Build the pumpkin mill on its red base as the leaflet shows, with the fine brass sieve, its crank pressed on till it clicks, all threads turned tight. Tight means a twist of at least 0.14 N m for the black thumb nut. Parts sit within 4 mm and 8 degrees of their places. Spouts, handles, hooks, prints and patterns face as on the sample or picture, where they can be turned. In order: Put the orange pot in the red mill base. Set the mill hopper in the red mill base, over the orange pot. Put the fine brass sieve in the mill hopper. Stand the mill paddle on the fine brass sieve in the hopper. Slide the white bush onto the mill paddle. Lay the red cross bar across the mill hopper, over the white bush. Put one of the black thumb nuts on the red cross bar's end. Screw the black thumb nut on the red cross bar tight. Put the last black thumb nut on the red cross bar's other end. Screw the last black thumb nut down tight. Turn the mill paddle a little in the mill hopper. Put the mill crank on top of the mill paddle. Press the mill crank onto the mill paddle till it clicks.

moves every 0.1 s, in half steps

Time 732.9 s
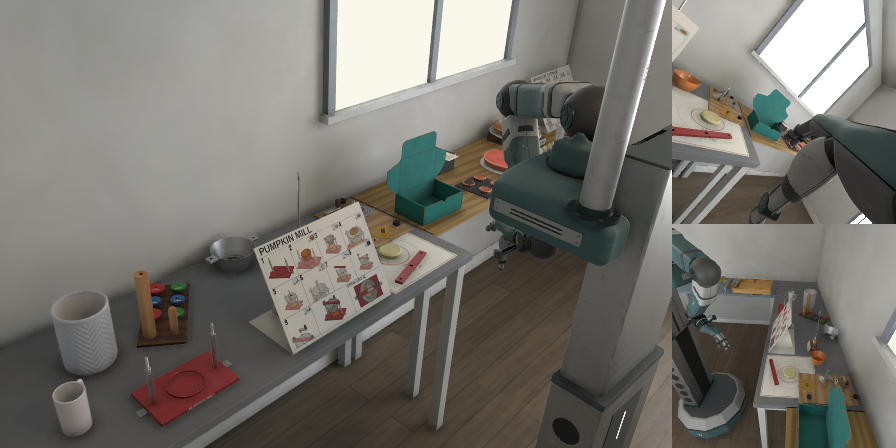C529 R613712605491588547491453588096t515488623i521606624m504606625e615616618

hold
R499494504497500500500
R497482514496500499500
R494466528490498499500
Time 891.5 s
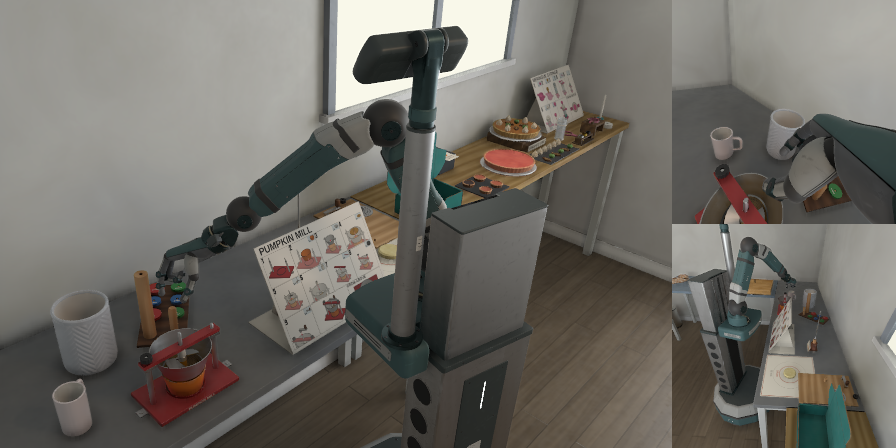C529 R418699533477587456409497541024t515519624i516574626m506544574e532609558

R543464597504516498500
R542464599503518499500
R542464599503518499500
R542462599502518497500
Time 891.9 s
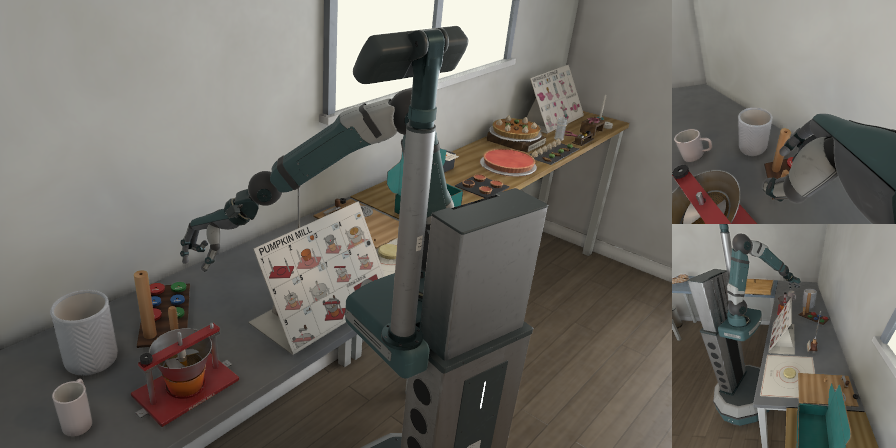C529 R427691553472587460415497552024t515519624i516574626m506544574e545605562

R544464600502520497500
R543464601501520498500
R543464601501522498500
R543464601502522497500
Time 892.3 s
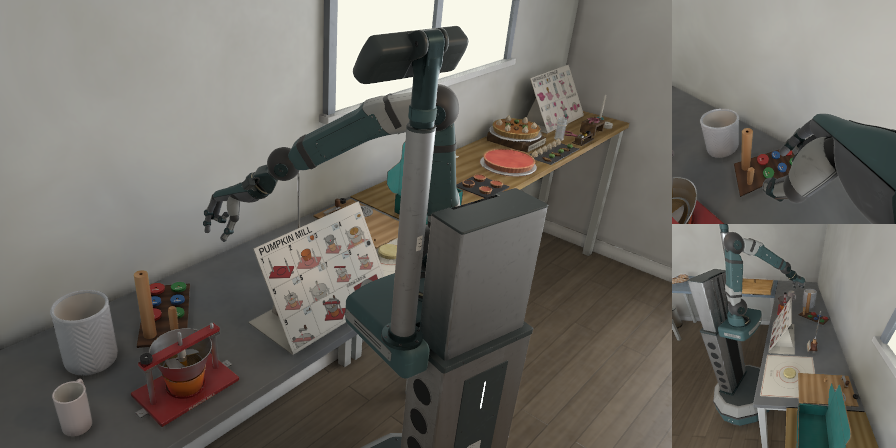C529 R436683574467588465424497565024t515519624i516574626m506544574e557604563

R543468601502522497500
R545470602504522498500
R545474605504524498500
R545478605501524498500
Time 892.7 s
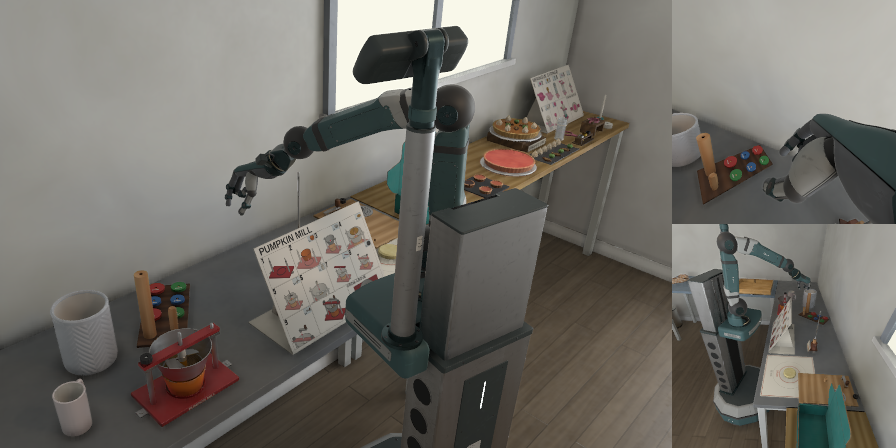C529 R445677595464589472436498576024t515519624i516574626m506544574e564603562

R545482605501526498500
R547486606502524497500
R548490609502524497500
R548492609501526498500
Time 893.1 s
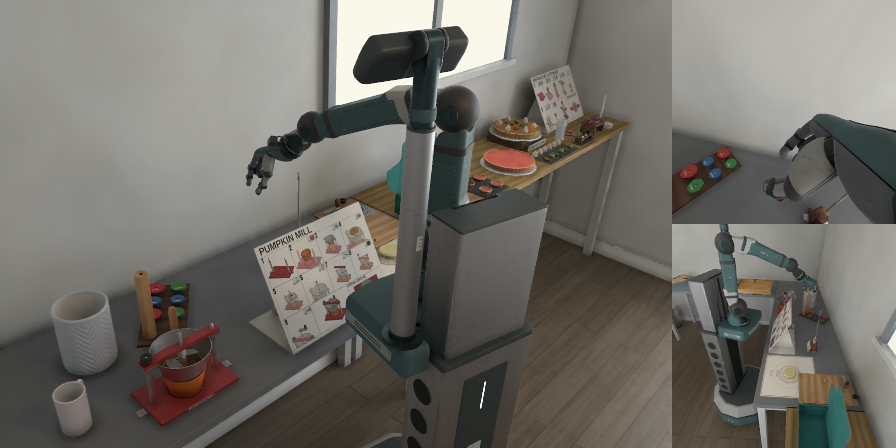C529 R453674613461590478448498586024t515519624i516574626m506544574e566603561

R548496609501526498500
R549500607502524497500
R549500607502522497500
R549500610502524497500
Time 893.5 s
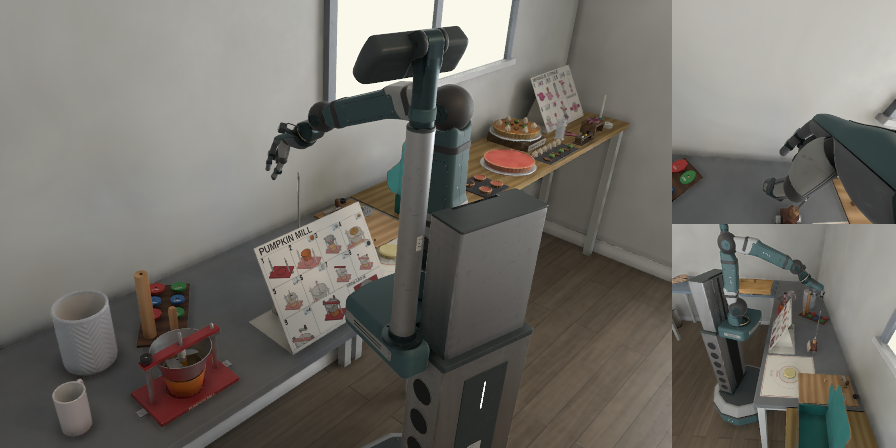C529 R464673638459590487467499594024t515519624i516574626m506544574e563603563

R549502610501524498500
R549502607501522498500
R549502607501520498500
R550504608501520498500
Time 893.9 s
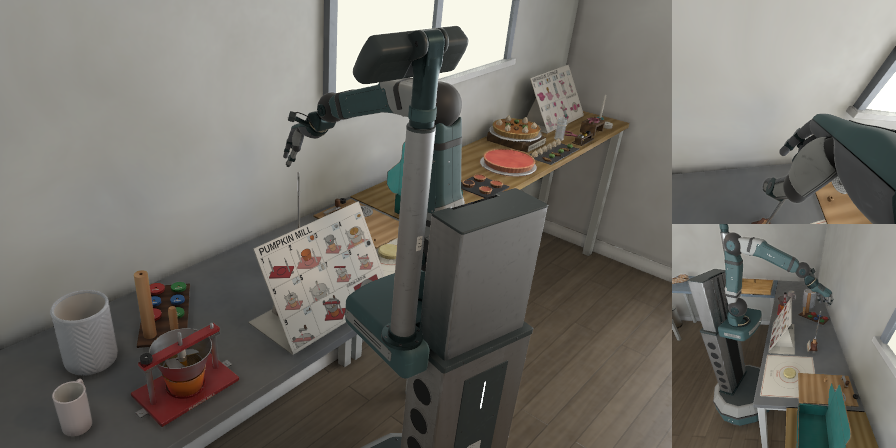C529 R474673660459591493482499598024t515519624i516574626m506544574e557604569

R550510608501520498500
R549516607501518498500
R548526604501516498500
R547534602501516498500
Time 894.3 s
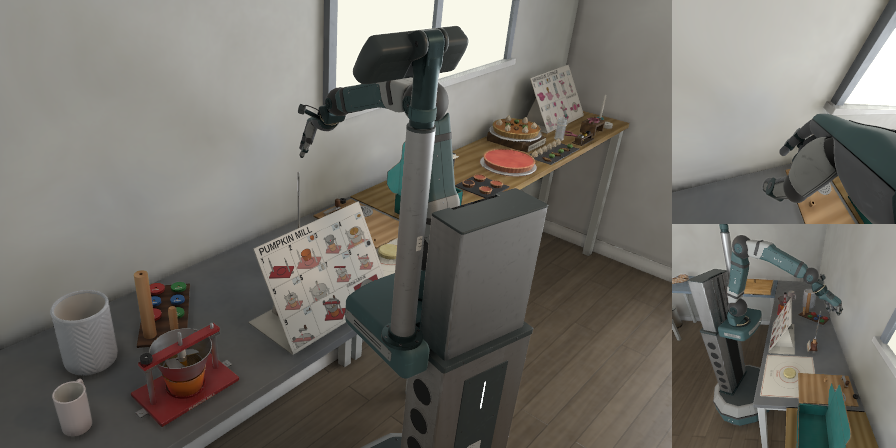C529 R482675679459591498494499600024t515519624i516574626m506544574e552606580

R547542599501514498500
R544550595501514498500
R543560590501512498500
R540566586501512498500
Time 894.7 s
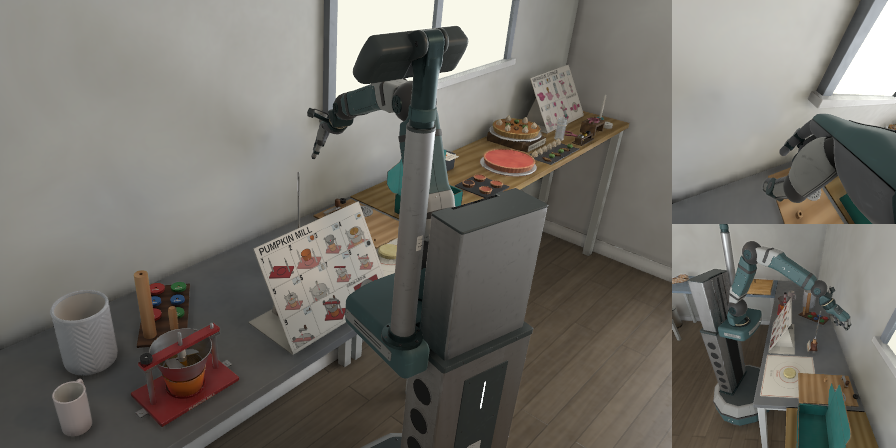C529 R492686701461592503505500600024t515519624i516574626m506544574e548611595

R540572583501510498500
R537576579501510498500
R536578577501510498500
R536578577501508498500
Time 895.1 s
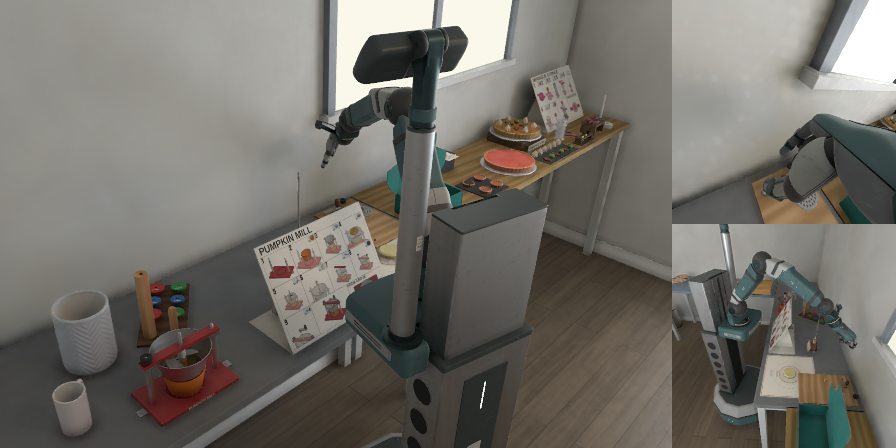C529 R498700716462592505512500599024t515519624i516574626m506544574e546620610

R536578577501508498500
R536576577500508500500
R536576577500508500500
R535578576501508498500
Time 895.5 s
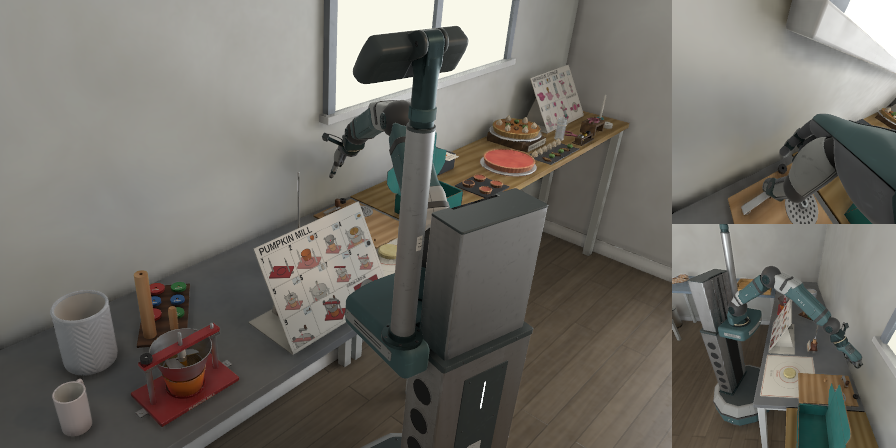C529 R507718734464593506518501598024t515519624i516574626m506544574e545633625

R534578573501506498500
R533580570501506498500
R531580562502506501500
R524576551502506501500
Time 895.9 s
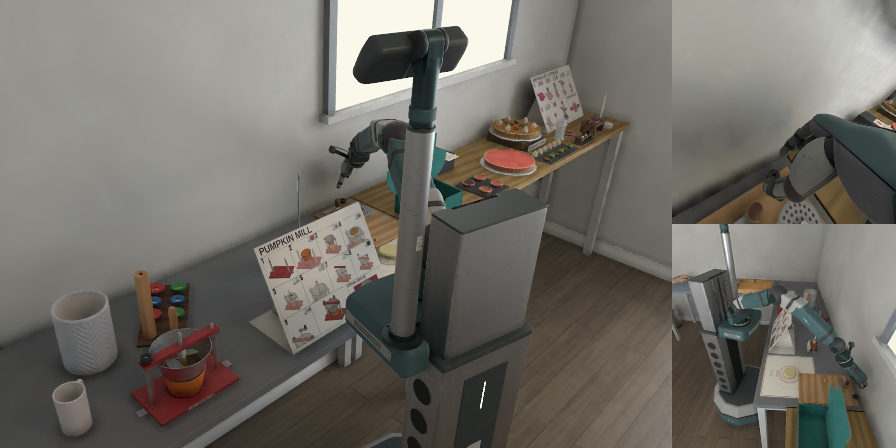C529 R513735749465593508523501597024t515519624i516574626m506544574e546652637

R516560532
R509542517
R505520507
R502508501
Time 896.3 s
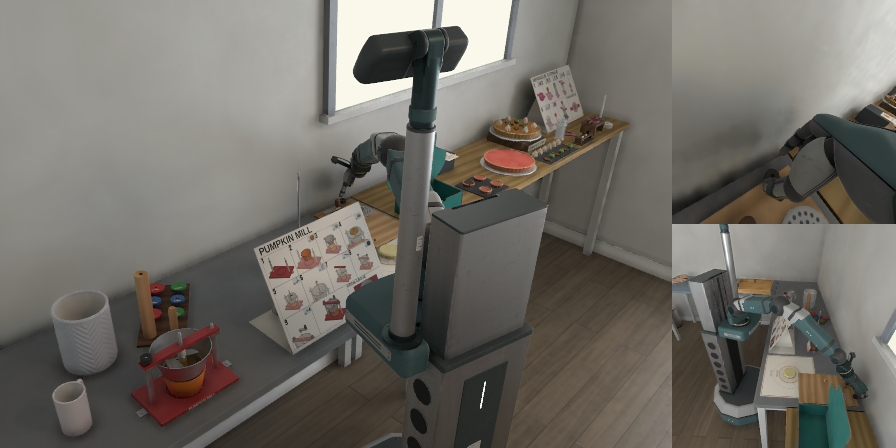C529 R515745754465593509524500597024t515519624i516574626m506544574e547661641

hold
hold
R500510500
R500520500
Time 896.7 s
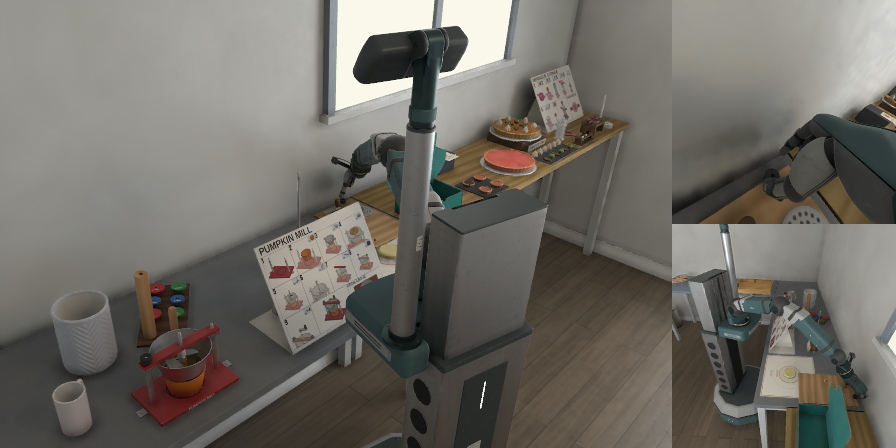C529 R515746754465593509524500597024t515519624i516574626m506544574e547662642

R500530500
R498532499
R500528500
R500520500
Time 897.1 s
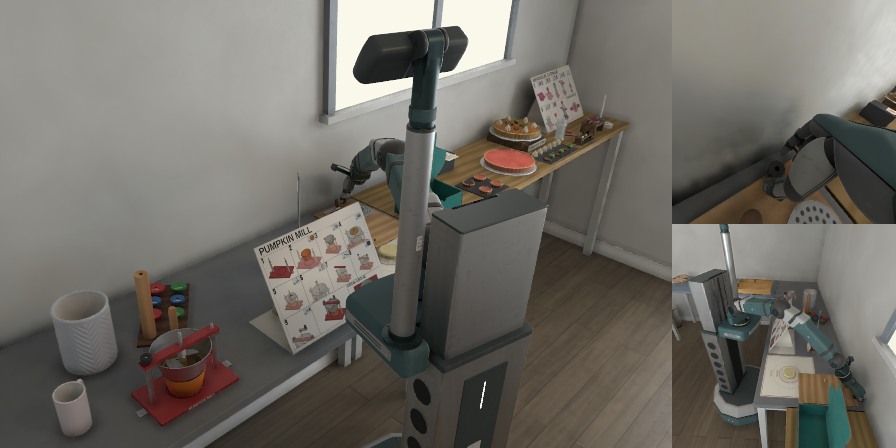C529 R515752754465593509524500597024t515519624i516574626m506544574e546665643

R501512498
hold
hold
hold
Rt500505500i500494500
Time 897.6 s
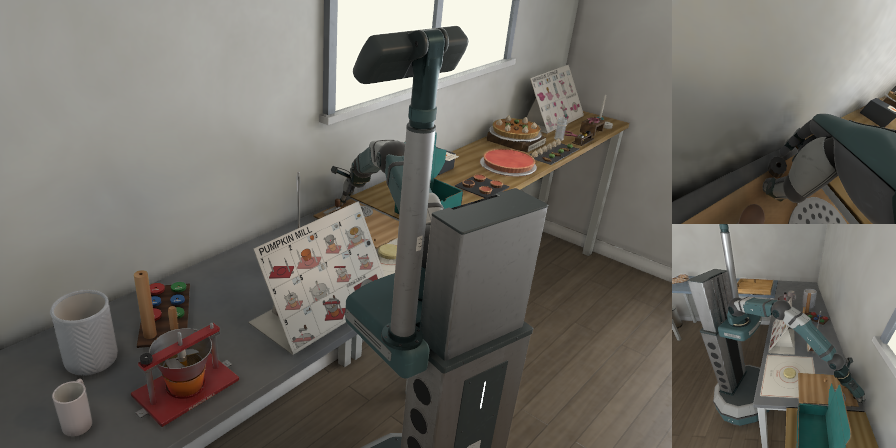C529 R515753754465593509524500597024t515519624i516574626m506544574e546666643

hold
Ri500494500
Rt500504500i500494500
Rt500504500i500494500
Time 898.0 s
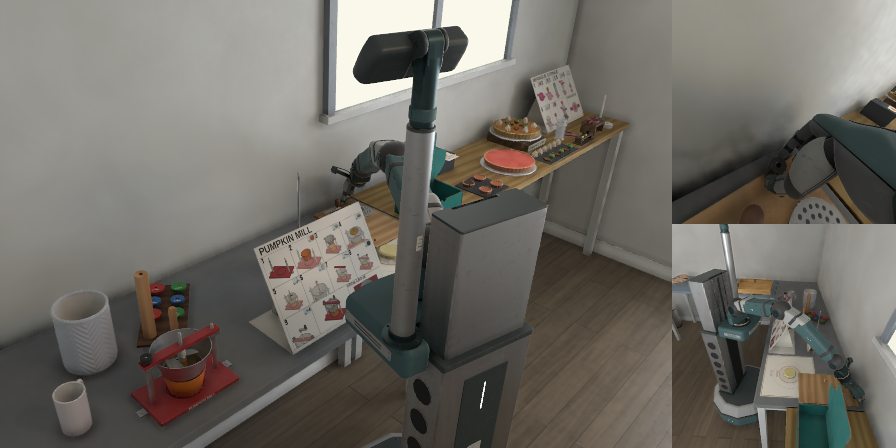C529 R515753754465593509524500597016t516524624i516568626m506544574e546666643

Ri500494500
Rt499504500i500493500
Rt500503499i500495498
Rt500508498i501492497m500500498
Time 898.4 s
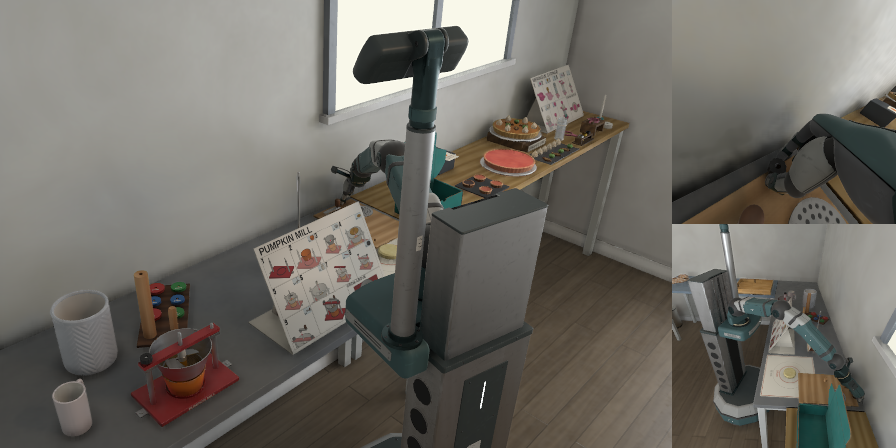C529 R515753754465593509524500597012t515526625i515563626m506544574e546666643

Rt501513497i501489496m500500497
R500498500
R500486500i502489497m500500497
R500472500m500500497
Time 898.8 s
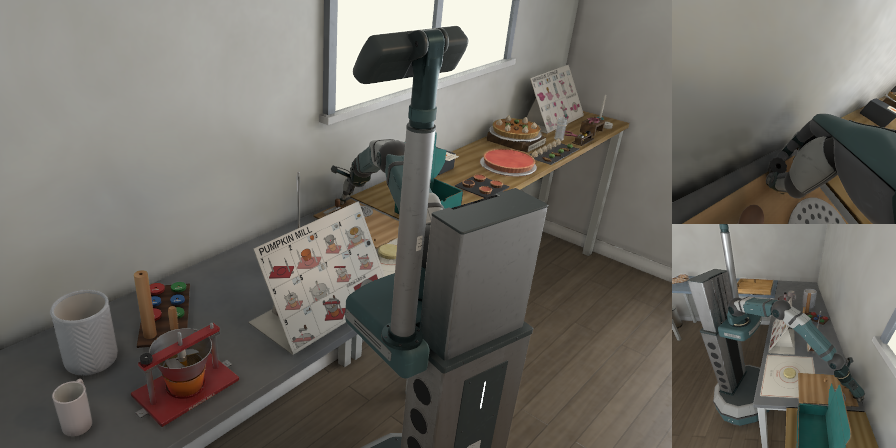C529 R515752754465593509524500597011t515527624i515563625m507544571e546665643

R498452492m500500497
R492436482498498499500
R488418465498496499500t502512497m500500497
R483408453500496500500
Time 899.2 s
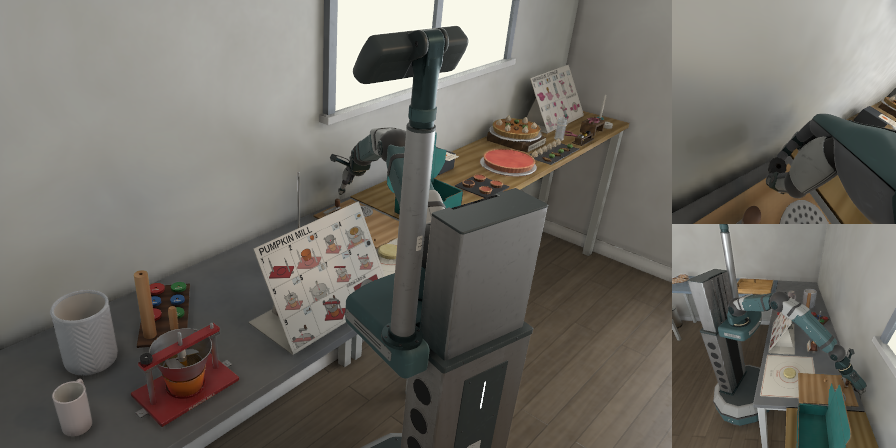C529 R514739750465593508523500597011t515527624i516563625m507544568e546654638

R479404444500494500500
R475408439498494499500m500500497
R474410437498494499500
R476410438500494500500
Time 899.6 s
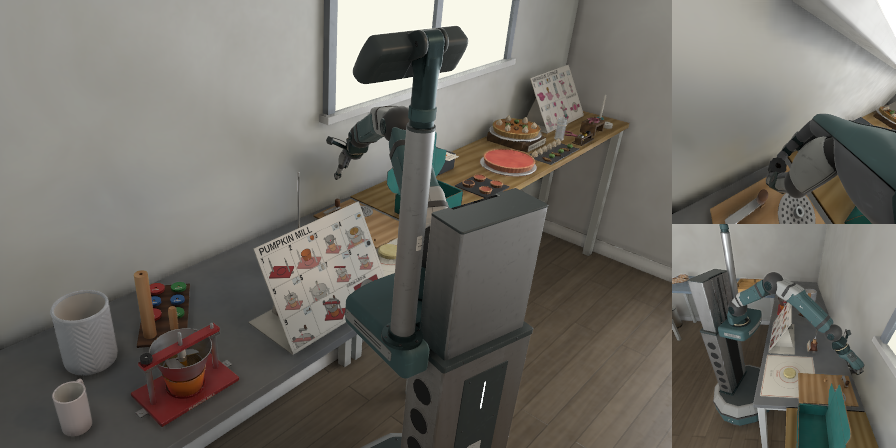C529 R509719737464593507519500598011t515527624i516563626m507544564e546635626

R474408437500494500500m500501498
R473410436498492499500
R474410437498492499500
R474410437498492499500
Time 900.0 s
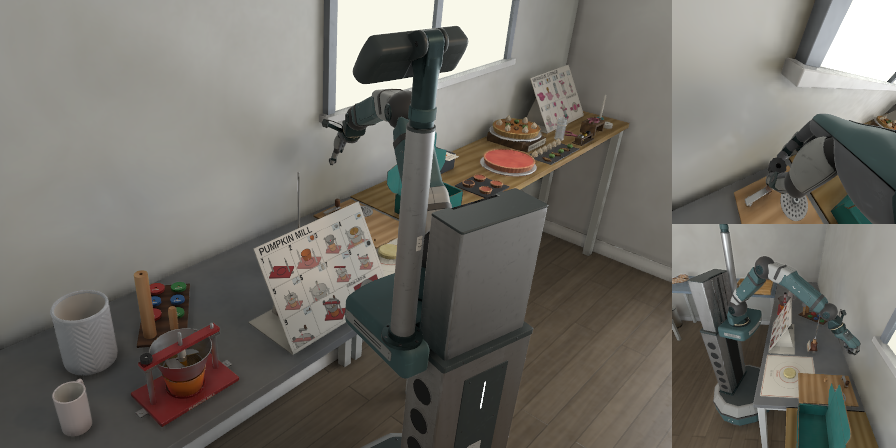C529 R505699723464593506514499599011t515527624i516563626m507545563e547621612

R474408437498492499500
R473410436498492499500
R471414430497492501500
R470422425497490501500
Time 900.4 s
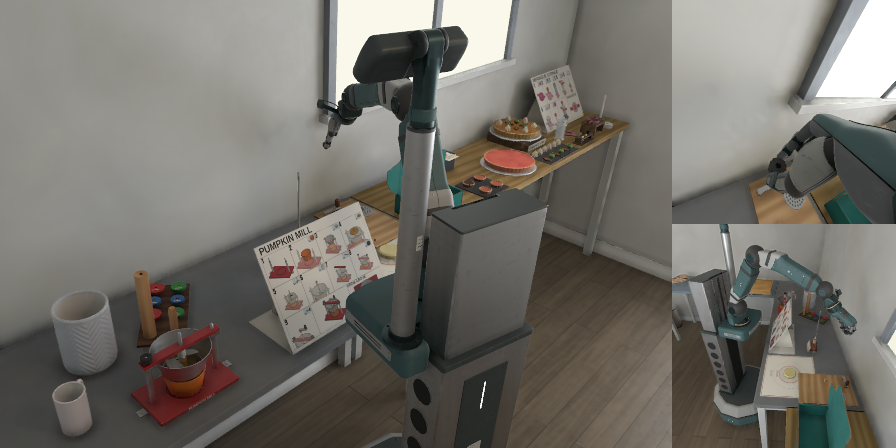C529 R499680709464593503508500600011t515527624i516563626m507545562e550612598

R467432418500488500500
R463442412500488500500
R461454403498486499500
R460468398498484499500
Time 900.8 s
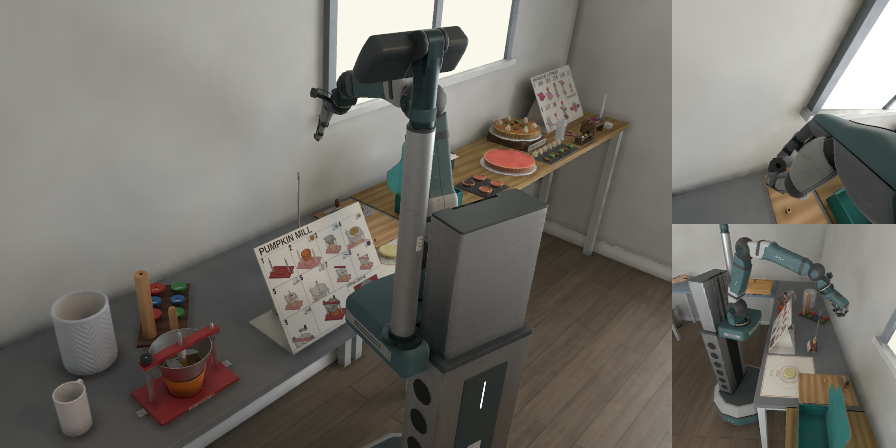C529 R493667690464593500499500600011t515527624i516563626m507545562e553606583

R456484396500482500500
R457496394500482500500
R457506394498480499500
R456514393498480499500
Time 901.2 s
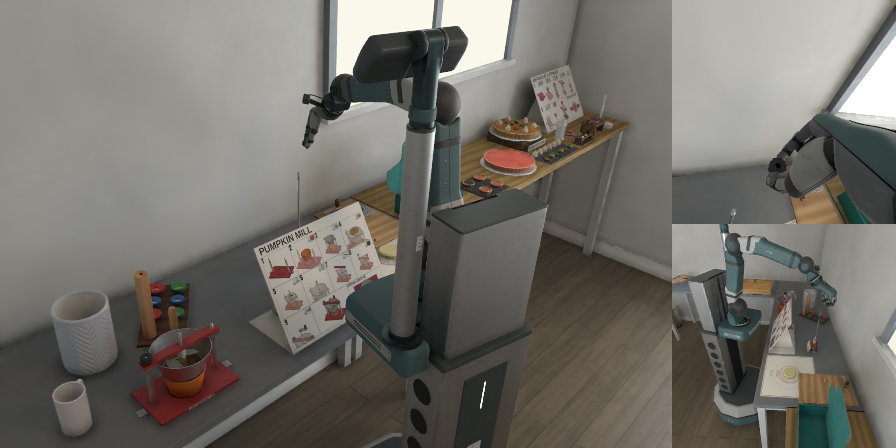C529 R486665671464593496488499599011t515527624i516563626m507545562e559604569

R454516392497478501500
R456516393497478501500
R456514393498476499500t503512497
R456516393500476500500
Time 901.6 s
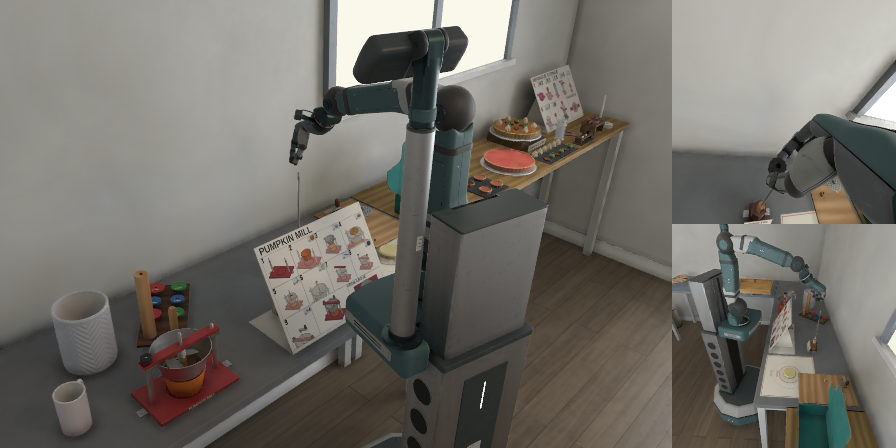C529 R477669648466594490472500596011t515527624i516563626m507545562e565603560

R454516392499474502500
R454516392497474501500
R455516390498472499500
R455516390498472499500
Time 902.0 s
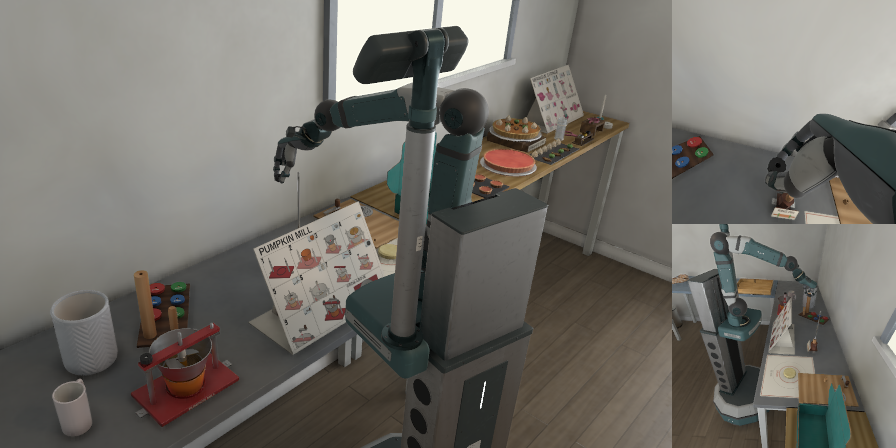C529 R468672623469594483452500588011t516527624i516563626m507545562e570604557

R455514390499472502500
R453514389499470502500
R454516388498470499500
R454518388498470499500
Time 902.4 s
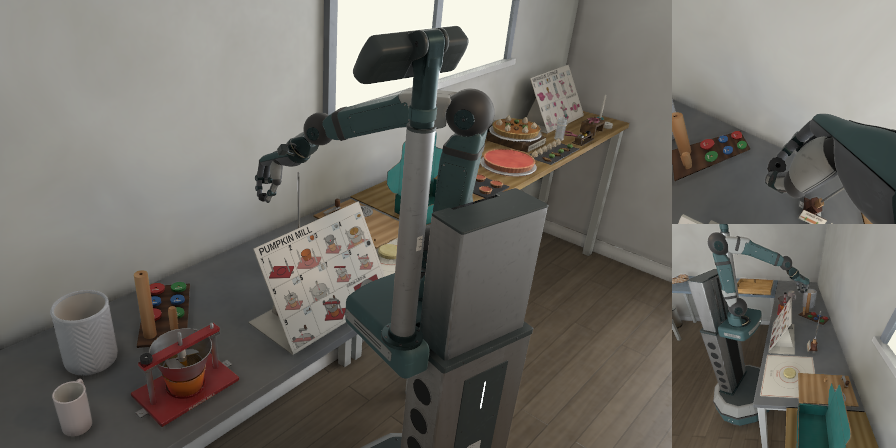C529 R459675600474594477434500575011t516527624i516563626m507545562e573604558

R456518389499470502500
R456522389499470502500
R458528390497472501500
R457536391497472501500
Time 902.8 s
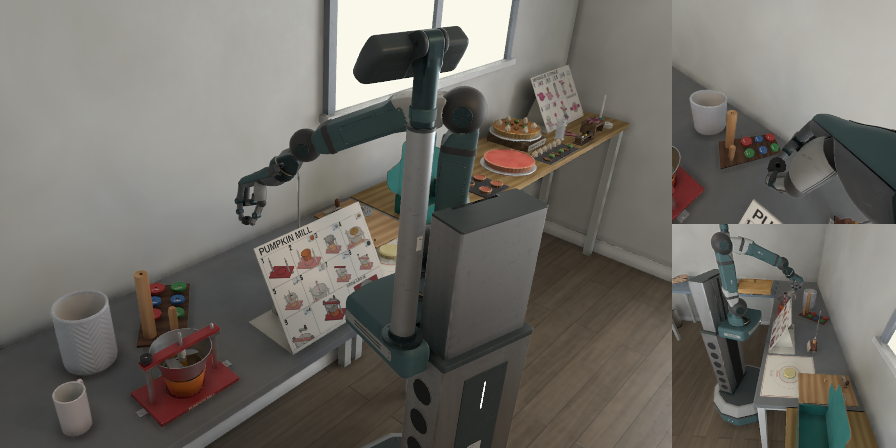C529 R451680578479594472420500560011t516527624i516563626m507545562e569604561

R459544395498474499500
R461550396499476502500
R462558402499476502500
R465566405499478502500
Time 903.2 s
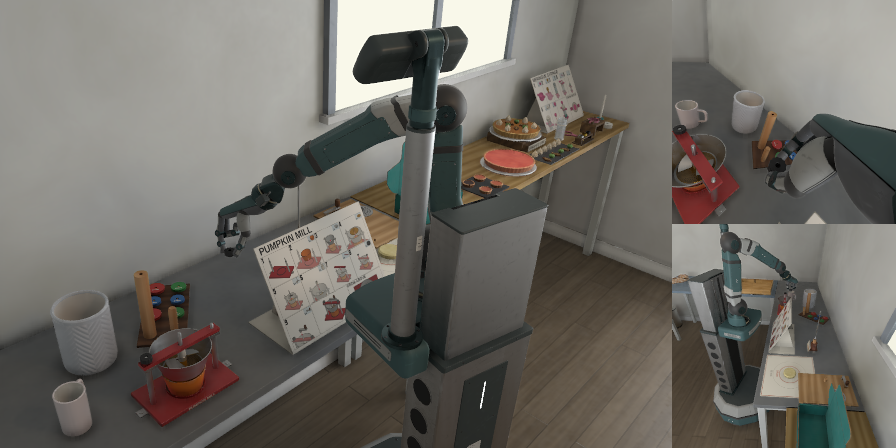C529 R443691557485594469410500544011t516527624i516563626m507545562e558603562

R466572411497480501500
R469578417498482499500
R473582427499486502500
R479580441499488502500
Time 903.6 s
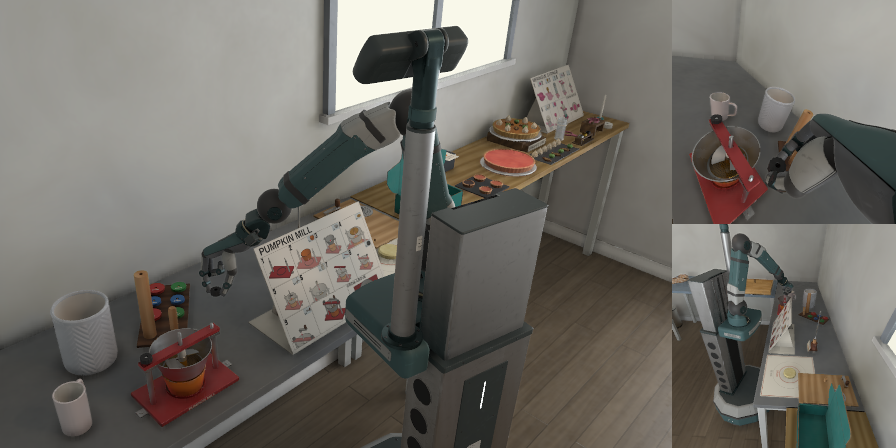C529 R437707541489594467405500532011t516527624i516563626m507545562e542606560

R487564462
R493544480
R498522492500498500500
Rt500512497
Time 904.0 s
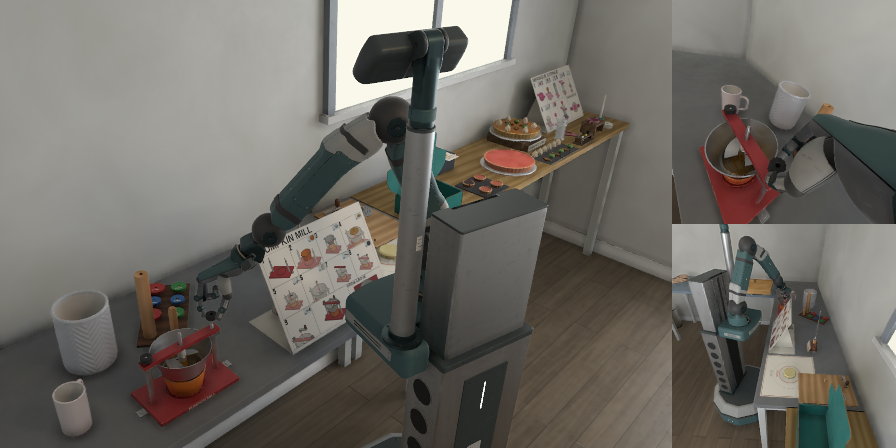C529 R435717535490594466404500528011t516527624i516563626m507545562e533609558

hold
hold
R502508501498502503500
R502516501497502505500
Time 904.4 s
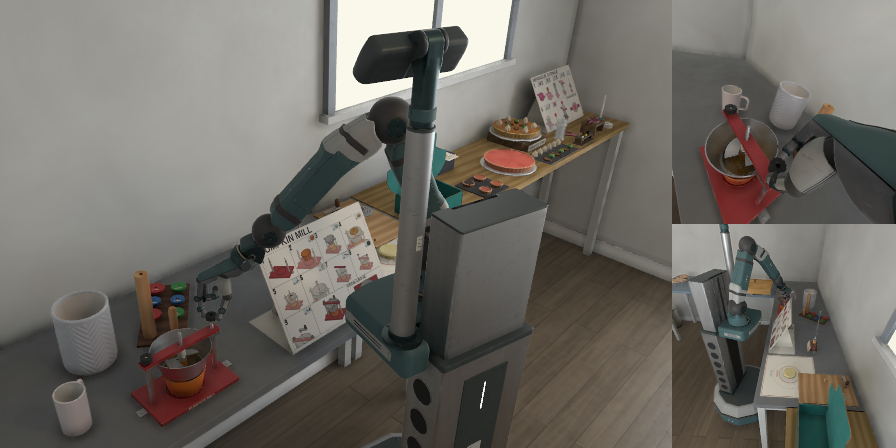C529 R435718535489593466404499528011t515528624i516563626m507545562e533609558

R500518500
R500516500
R500516500
R499512502
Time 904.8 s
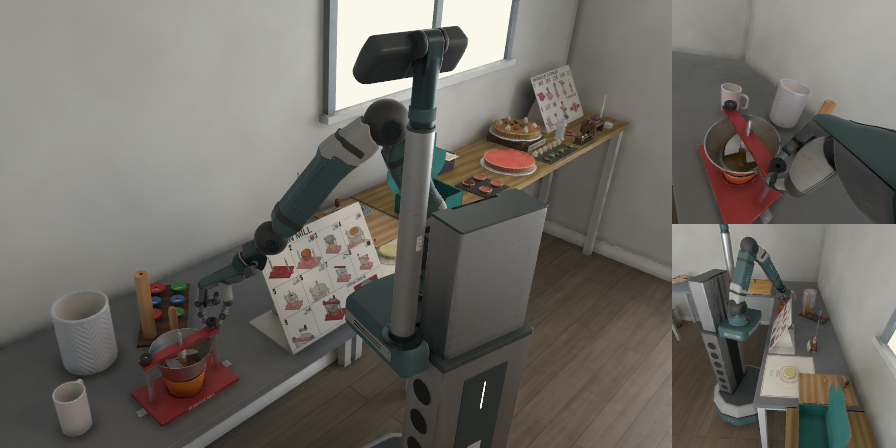C529 R435721535488593466404498529011t515528624i516563626m507545562e530610557

R499508502
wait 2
Rt501506499i501494499
Rt499500500i500500501
Rt500498500i500502500
Rt500496500i500504500
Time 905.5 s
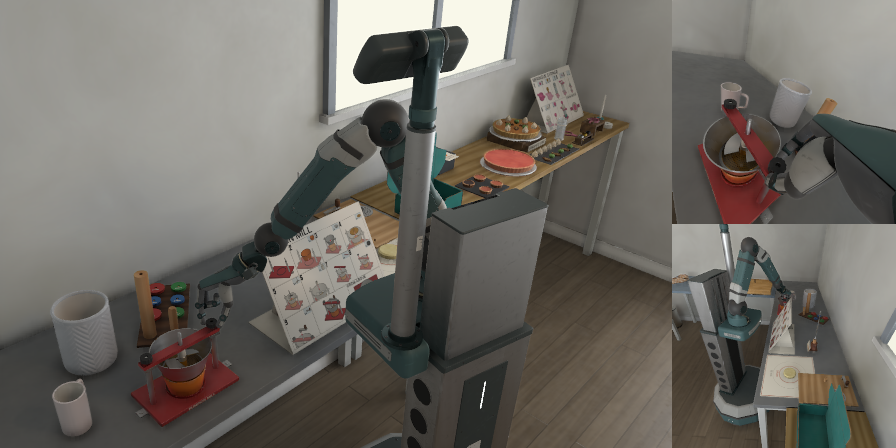C529 R435722535488593466404498529014t515526624i516564626m507545562e529610557

Rt500490500i500512499m500500502
Rt500485500i500516499m500498507
Rt500491500i500512499m500499508
Ri499505500m500499507
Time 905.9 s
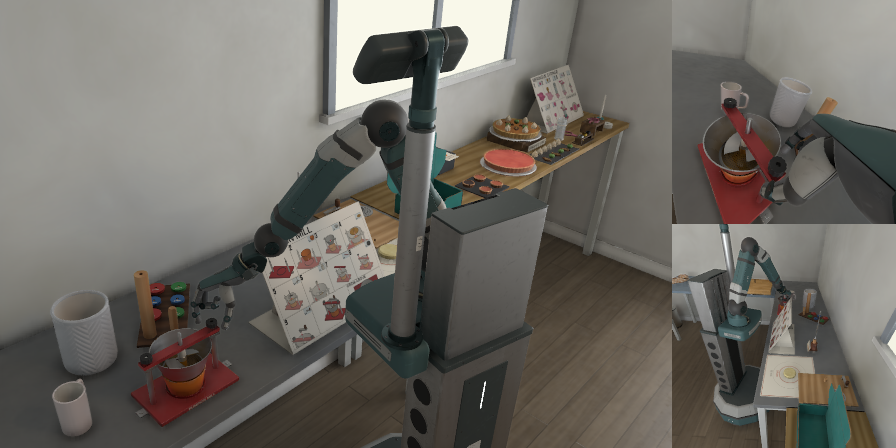C529 R435722535488593466404498529033t515514624i516579625m507543569e529610557

Rm499500505
Rt500501500m499500504
R503498499504496500500
R504498498511488497500
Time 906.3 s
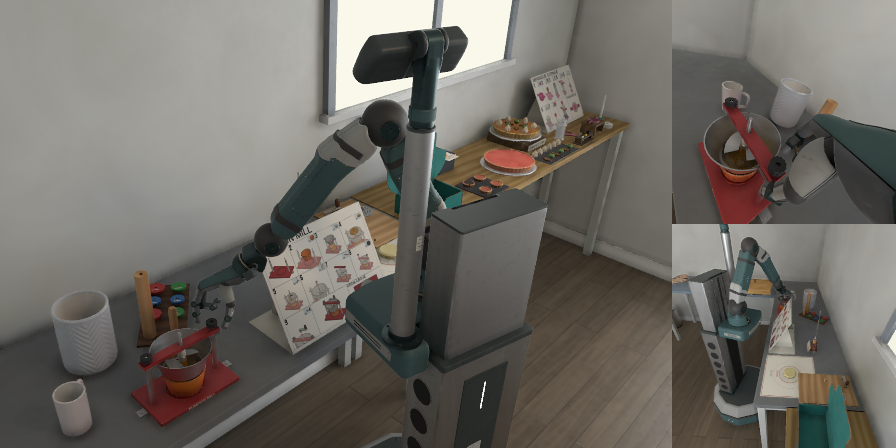C529 R435722535489594467404498527032t515514624i515579626m506543574e529610557

R502498497516482493500
R502498497517480494500
R504498498517478494500
R504496498517478494500
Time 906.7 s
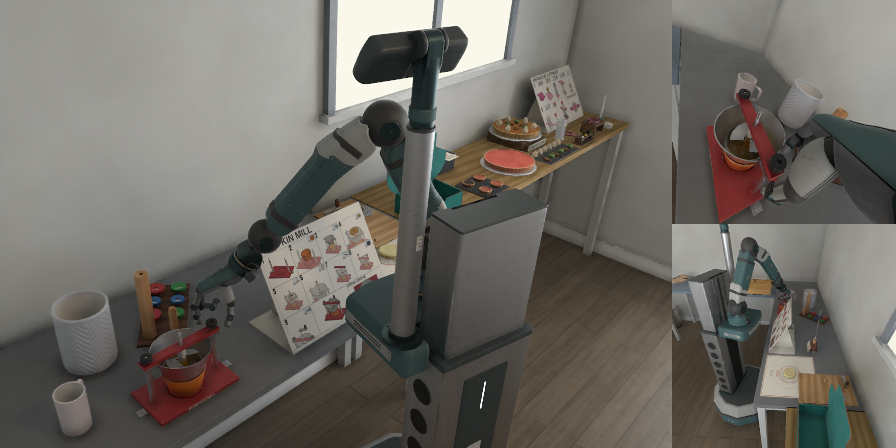C529 R436722535498598479401500511031t515515624i515579626m506543574e529610557

R502496497516478496500
R502498497515480495500
R505498496516480493500
R505498496516478493500
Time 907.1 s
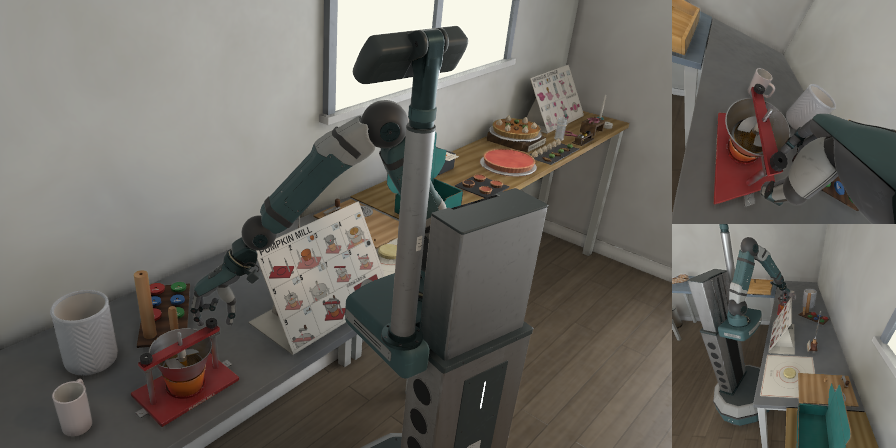C529 R437722535505599491400504495031t515515624i515579626m506543574e529611556

R504498498515478495500
R502498497515478495500
R505500499512482495500
R509500501
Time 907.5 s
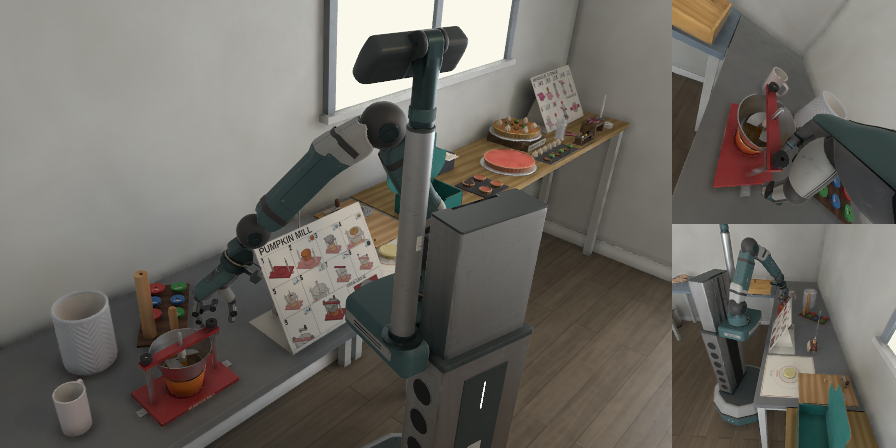C529 R438722535509600502402509482032t515515624i515579626m506543574e529611556

R511498509
R510498519500504500500
R514500524500506500500
R523500520i501495500
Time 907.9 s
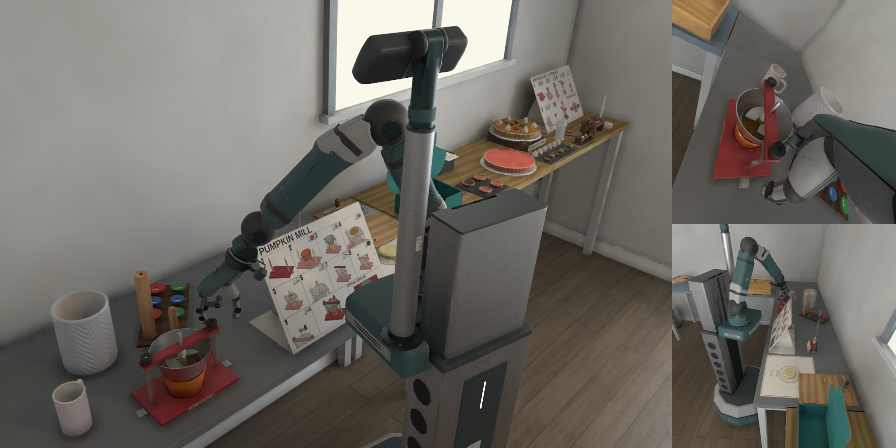C529 R441721539509600501402509484034t515515624i514583626m506544574e531610557

R531500511i501494499
R533500499i501493499
R530500485500496500500i502492499
R519500472500492500500i502495500
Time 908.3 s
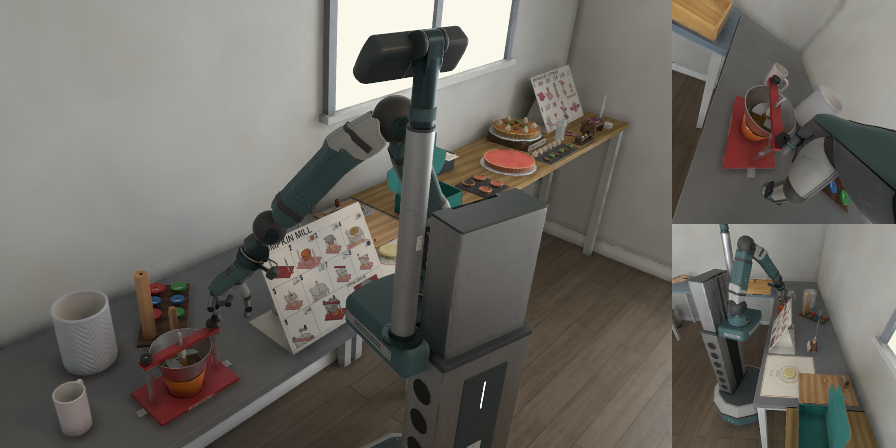C529 R447721538508600501402508483030t515515624i515576624m506544574e535608558

R505502468500492500500
R490502469500494500500i501501501
R480502475i500504501
R472502484i500506501
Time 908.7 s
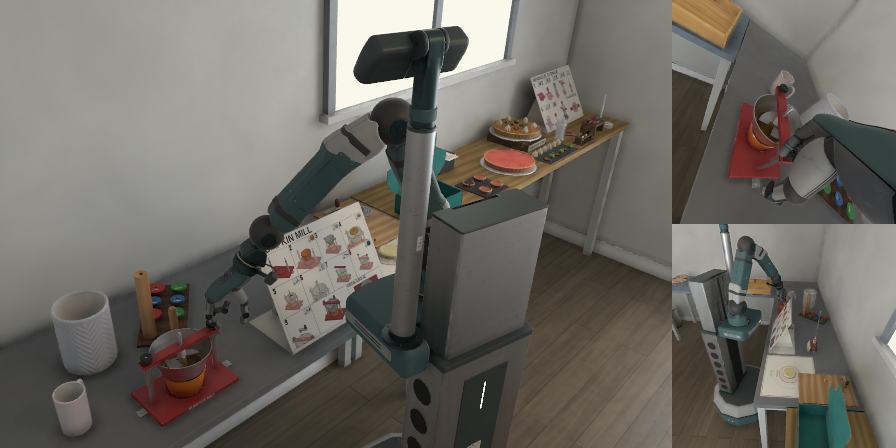C529 R445721533508600502403508479027t515515624i517571625m506544574e533609556

R469500498i499508501
R472500512500504500500i499508501
R480500526500506500500i498509500
R492500534500508500500i498506500
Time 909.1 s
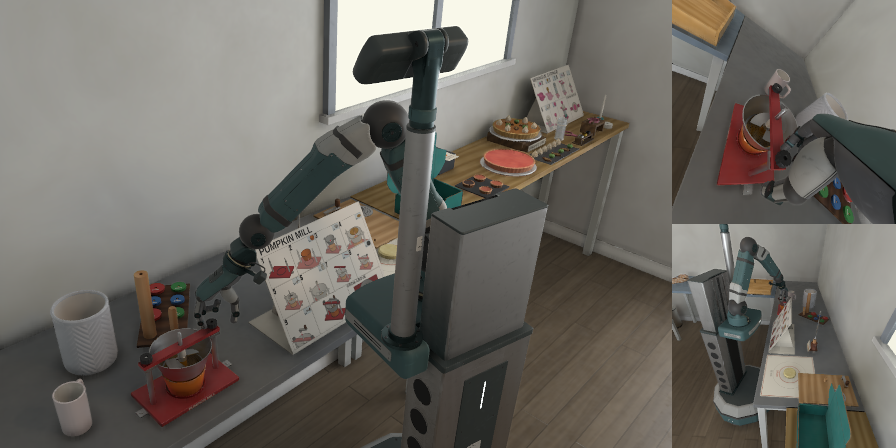C529 R439721535508600502402508481033t515515624i516583626m506544574e530610556

R507500532500508500500i498501500
R519500527i498498500
R525500517i498496500
R530500504i500494500
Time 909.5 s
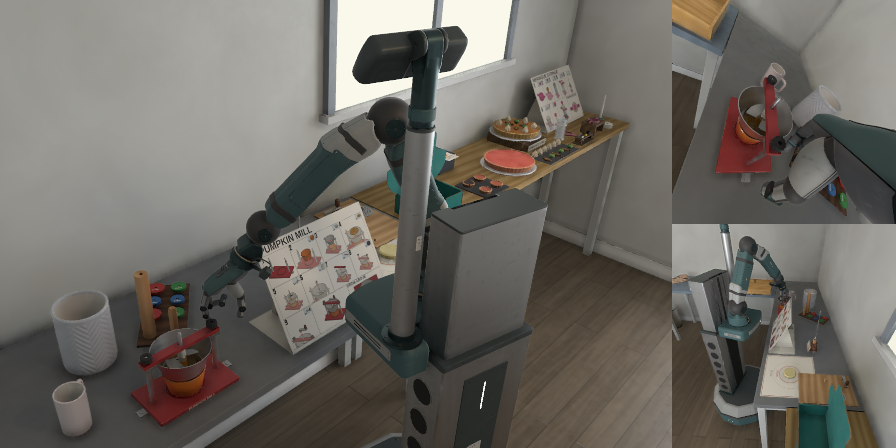C529 R443721540508600501402508484035t515515624i513586625m506544574e532609557

R528500491501498498500i501492500
R524500479501494498500i502491500
R510500467500492500500i502494499
R496500463500492500500
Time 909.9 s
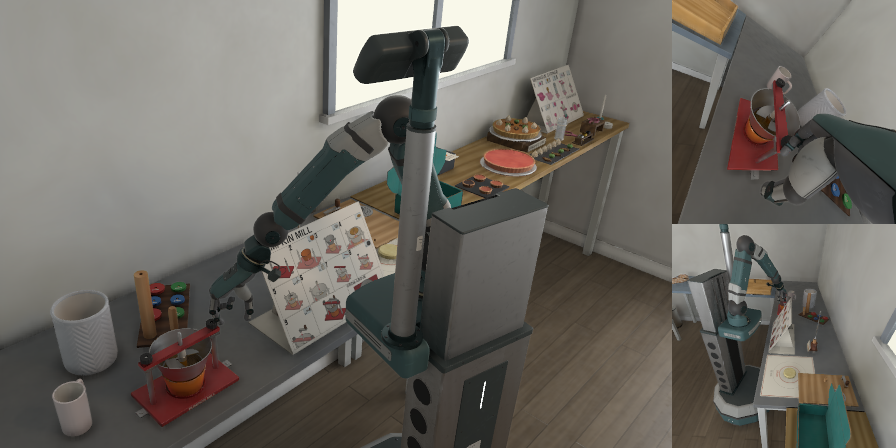C529 R447721536508600502402508481029t515515624i515574625m506543574e535608557

R482502471500494500500i502502500
R473502479i501505501
R470502492i500507501
R468500507500504500500i499509501
